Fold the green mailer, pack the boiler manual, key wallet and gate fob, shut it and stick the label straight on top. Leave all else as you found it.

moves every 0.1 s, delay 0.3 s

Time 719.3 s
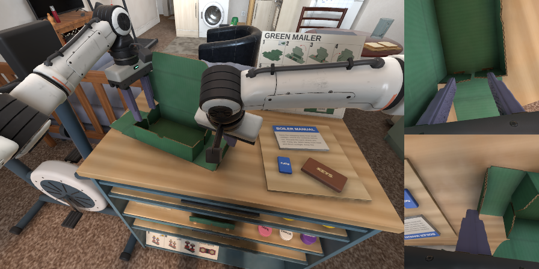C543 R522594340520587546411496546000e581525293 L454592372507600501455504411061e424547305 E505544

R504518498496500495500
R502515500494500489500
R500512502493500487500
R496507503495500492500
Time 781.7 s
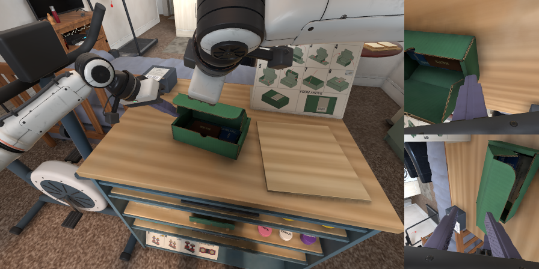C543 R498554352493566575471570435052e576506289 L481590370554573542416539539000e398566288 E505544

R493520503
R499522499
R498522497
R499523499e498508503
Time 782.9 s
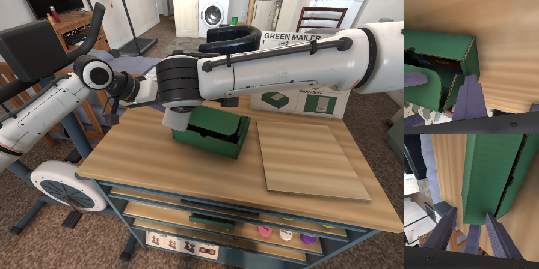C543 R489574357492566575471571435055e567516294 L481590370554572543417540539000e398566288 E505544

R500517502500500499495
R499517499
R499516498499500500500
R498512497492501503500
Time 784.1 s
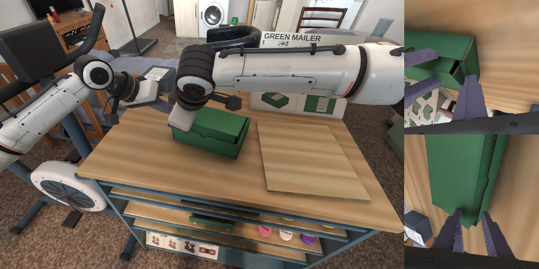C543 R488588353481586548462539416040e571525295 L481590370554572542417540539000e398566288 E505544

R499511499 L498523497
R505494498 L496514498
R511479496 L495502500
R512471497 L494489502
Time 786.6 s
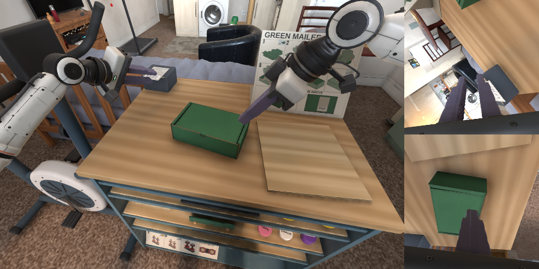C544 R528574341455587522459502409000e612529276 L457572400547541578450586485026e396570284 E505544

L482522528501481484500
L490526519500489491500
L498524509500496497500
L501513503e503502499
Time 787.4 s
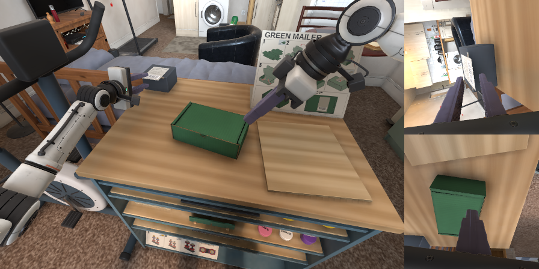C544 R530574341455587520459500409000e613530275 L446585417525527593493596473030e410583284 E505544

L503505513500500500496
L504506517
L505506518
L505504517
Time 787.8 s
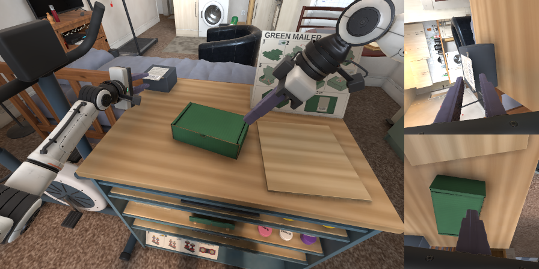C544 R530574341455587520459500409000e613530275 L446585419525527593493596473030e411583285 E505544

L504502514
L502500508
L501500502
hold
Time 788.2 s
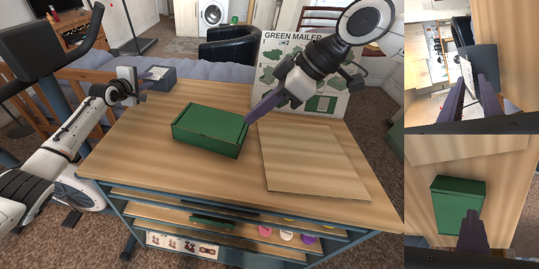C544 R530574341455587520459500409000e613530275 L448588428525528593493596473026e417577291 E505544

L499500500500500500474
L499500500
hold
hold
hold
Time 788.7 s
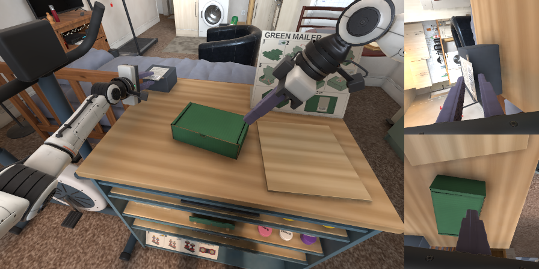C544 R530574341455587520459500409000e613530275 L448587428525527593493596473026e418577292 E505544

hold
L500504499
L500498498
L500488497
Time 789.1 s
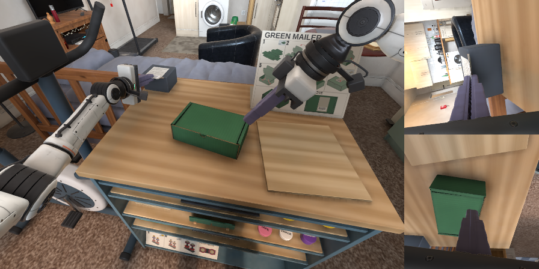C544 R530574341455587520459500409000e613530275 L448586428525527593493596474000e418577292 E505544

L499474496
L498466495
L499468495
L499474495
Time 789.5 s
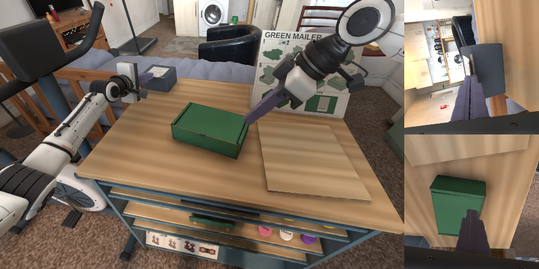C544 R530574340455587520459500409000e613530275 L449584428525527593493596474000e417576292 E505544

L499485496
hold
hold
hold
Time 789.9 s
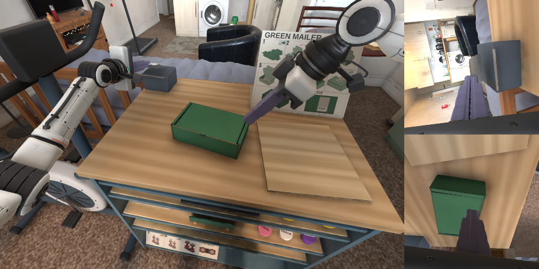C544 R530574341455587520459500409000e613530275 L448570425525527593493596474000e415574293 E505544

L507500492
L515500482500501500500e495510491
L523500472
L529500465500502500500
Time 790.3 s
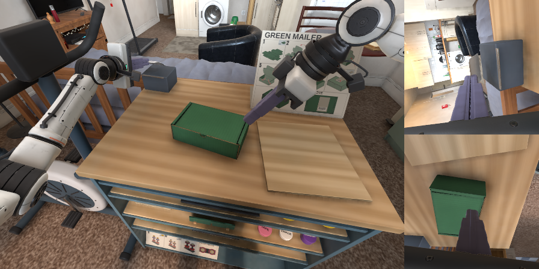C544 R530574341455587520459500409000e613530275 L448569425525528593493596473000e414575292 E505544

L533500461500503500500
L534500459500503500500
L535500458500503500500e503518485
L535500458500503500500e505516487
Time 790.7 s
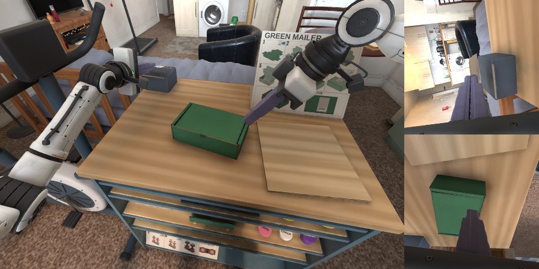C544 R530574341455587520459500409000e613530275 L459570411527527592492596474000e413583285 E505544

L535500459500503500500e508516488
R500500501 L535500459e511515489
R498501508 L535500458500502500500
R497502517 L535499458500503500500
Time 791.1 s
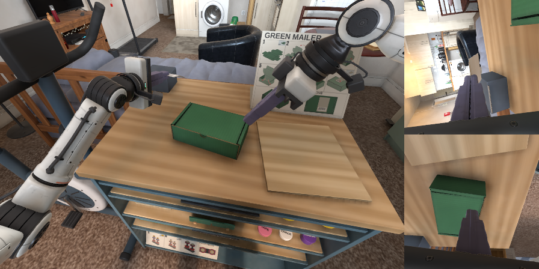C544 R530574341455587520459500409000e613530275 L472570395530527591491596474000e415590280 E505544

R496504527 L535500459499503500500
R494504534 L535500459499503500500
R493505538 L535501460500503500500e518511491
R494505538 L532503462500503500500e517509491
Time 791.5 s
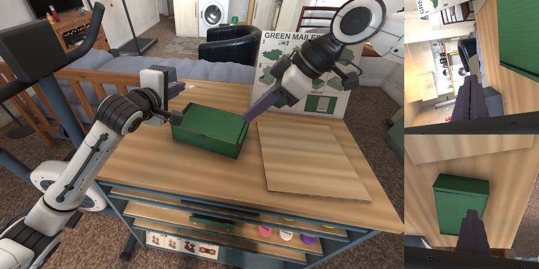C544 R529575346455587520460500409000e609530279 L489569374534527590490596475000e423598274 E505544

R495504532 L524507473e513508490
R496502523501500500500 L515510485500501500500e507507491
R498501512 L508508494
hold
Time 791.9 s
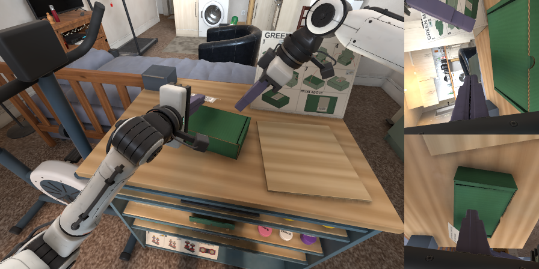C544 R527577362454587519460499408000e596531287 L504570356538527589489596475000e430602269 E505544

hold
hold
R500500501
hold
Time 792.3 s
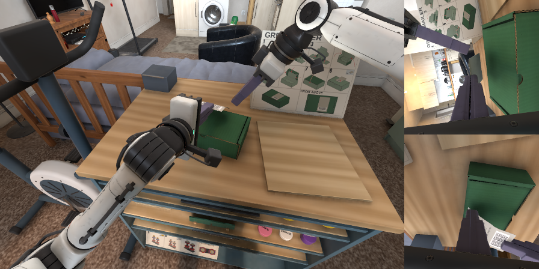C544 R526578366454587520460500408000e594531289 L507572354538527588489596475000e431603268 E505544

L499500500
hold
hold
hold
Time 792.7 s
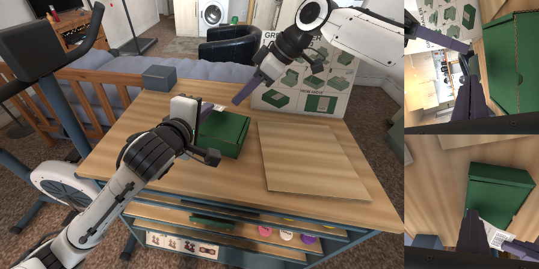C544 R526578366454587520460500408000e594531289 L507573354538527588489596475000e431603268 E505544

R496500502 L500506501495500502500
R491501505 L500513501491500504500
R483504510 L500516500488500505500
R477506512 L499517498486500506500
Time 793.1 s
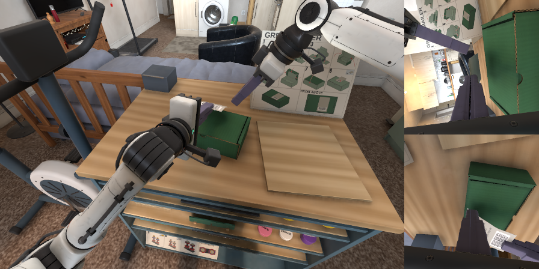C544 R525577367454587520460500408000e593531289 L506574354538531587488595472000e431603269 E505544

R476508512 L499516497485500506500
R480510510 L499516496486500506500e509489516
R486513507 L499515496488500505500
R492515504 L498512497491500504500
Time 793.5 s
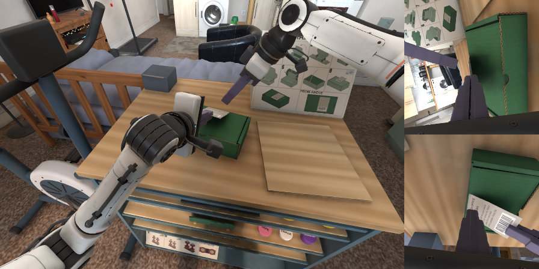C544 R517580371454587519460499408000e583532293 L506581354534550579480586454000e436600274 E505544

R497517502 L499507498495500502500
R499518501 L500502499498500501500
R500517500e503506499
R501515500e503503499
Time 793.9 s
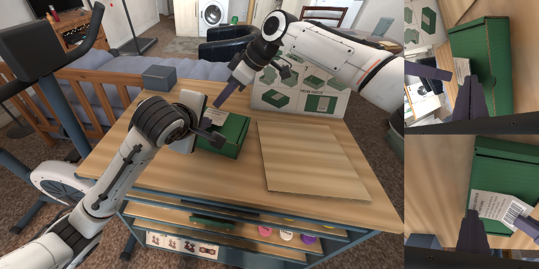C544 R512586373454587520460500408000e578534294 L505586352531562572475578443000e438597278 E505544

R501517500e500506500
hold
hold
R501515500
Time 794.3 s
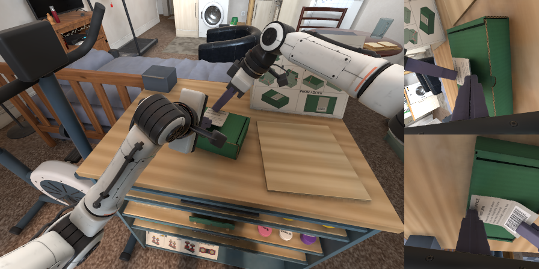C543 R512589374453586521460501408000e579536295 L505586353530563572475578443000e438597279 E505544

R501506499
R499496496
R495493486
R490493477
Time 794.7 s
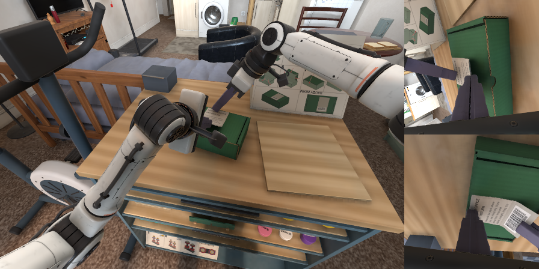C544 R512589374454586521460500408000e579536294 L506586352530563572475578442000e439597279 E505544

R492502480
R495511489
R498515495 L500501500
R499515498 L500501500500500500514
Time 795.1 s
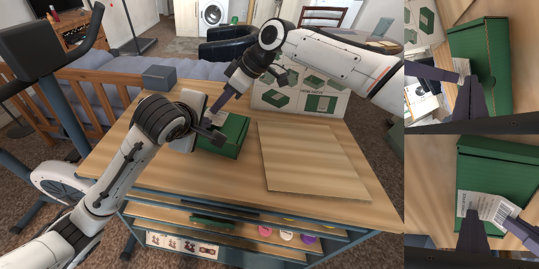C544 R509587366455587520460500409000e585535292 L505586352531563572475578442000e439597279 E505544

R500517498
R500517498498500499500 L500499500
L499496496
L496492491
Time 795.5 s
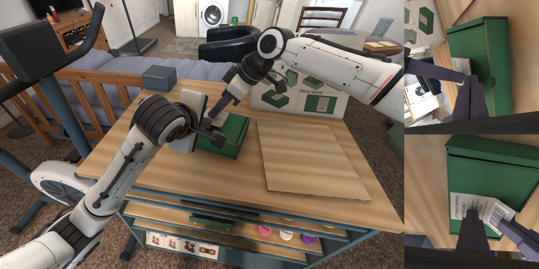C543 R508589366453586522459501409000e586537292 L505586353530563572475578442000e438597279 E505544

L493486484
L490484483500500500508
L484482485
R501515499 L476481489499500500519
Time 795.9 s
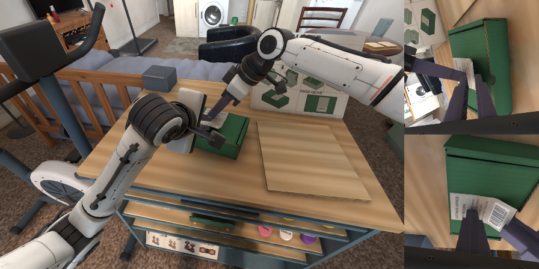C543 R508589366453586521459501409000e586537293 L504582349531563572475578443014e438597279 E505544

R501506499e498496501 L467483499e484493506
R499496496 L461486509499500500509e478493505
R494491485 L467489510e481494503
R490491476 L477492506
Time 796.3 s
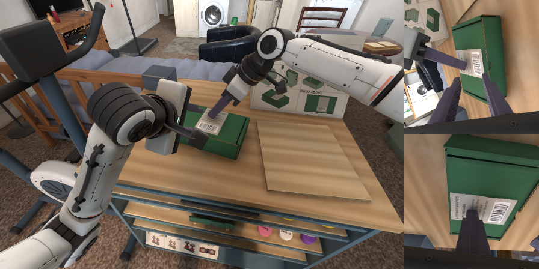C544 R508589365453586521459500409000e586536292 L493574343531563572475578443041e434595280 E505544

R492501479 L488496503
R495511487
R497516494
R499515499 L500500500
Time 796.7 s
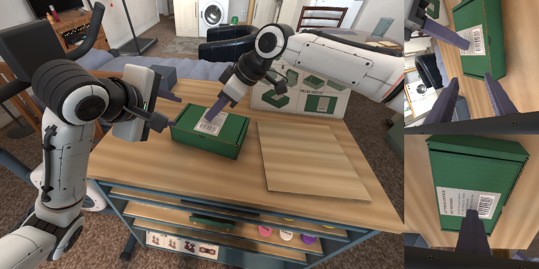C544 R505587358454587521459500409000e588534291 L483570346531563571475578442050e429593281 E505544

R500514500
hold
hold
hold
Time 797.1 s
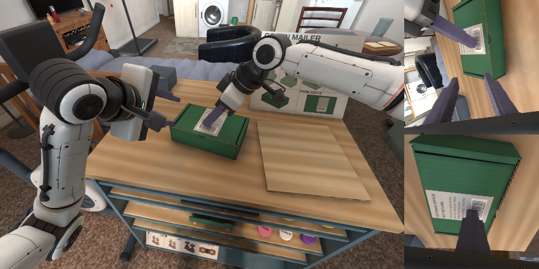C543 R504590356454586521459501409000e590536291 L483570346531563571475578442050e428593282 E505544

hold
L500502503
hold
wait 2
R501500499 L497499502
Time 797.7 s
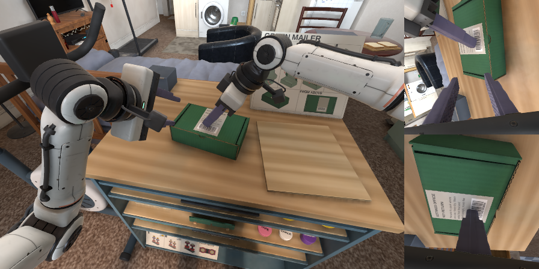C543 R504590356454586521459501409000e590536291 L483571347531563571475578442050e428593282 E505544

R503486498499500499513 L495496503500500500503
R514472494e511484495 L493492503
R528466489500500500528e524483488 L492490503500500500506
R538472486e530488483 L490488505e489488507
R542478485499499500540e532492480 L488488505e481485509
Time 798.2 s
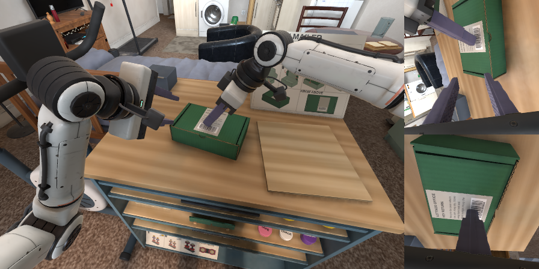C544 R505587355454587520459500409000e590535290 L481570347531563571475578442050e428593281 E505544

R542481485499499500527e531495479 L488489505e479485509
R539481486500500500512e527495479 L490489504500500500504e480485507
R531486488e520497483 L493492503e484488504
R521491492e513498489 L495495502e489491502
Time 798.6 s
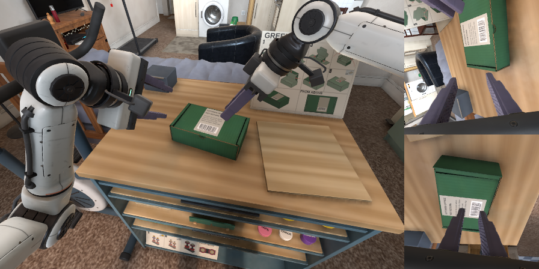C544 R522574349454587520459500409044e606528280 L476564349531563571475578442056e421586286 E505544

R510496496 L497498501e494496501
R503499498499499500500 L499499501
hold
hold
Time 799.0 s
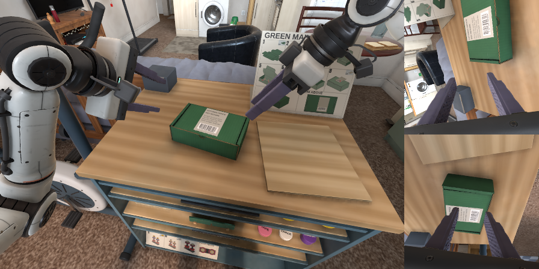C544 R534568344454586521459500409050e613528275 L473561350531563571475578442060e416582287 E505544

hold
hold
L500500499
L500500498
hold
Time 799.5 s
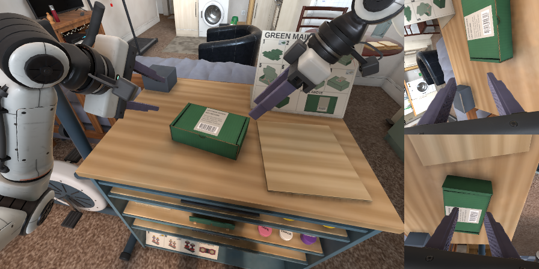C544 R535568344454587520460500408050e613528275 L473561351531563571475578442060e416582287 E505544

hold
hold
hold
hold
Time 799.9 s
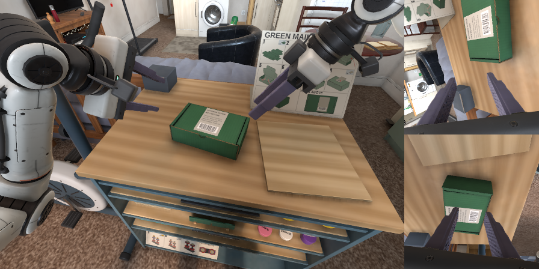C544 R535568344454587520460500408050e613528275 L473561350531563571475578442060e416582287 E505544

hold
hold
hold
hold
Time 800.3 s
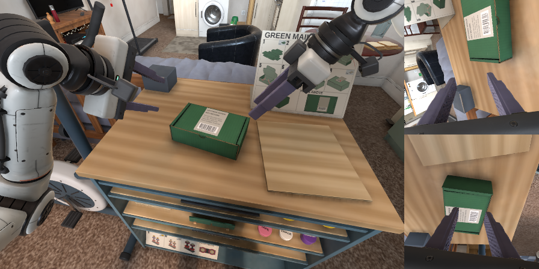C544 R535568344454587520460500408050e613528275 L473561350531563571475578442060e416582287 E505544

hold
hold
hold
hold
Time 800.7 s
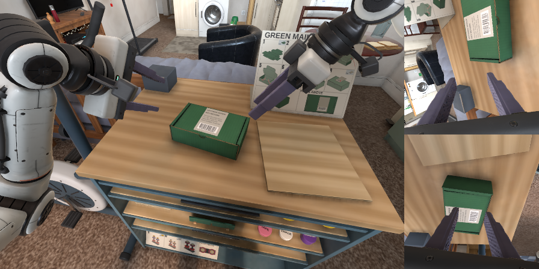C544 R535568344454587520460500408050e613528275 L473561350531563571475578442060e416582287 E505544

done
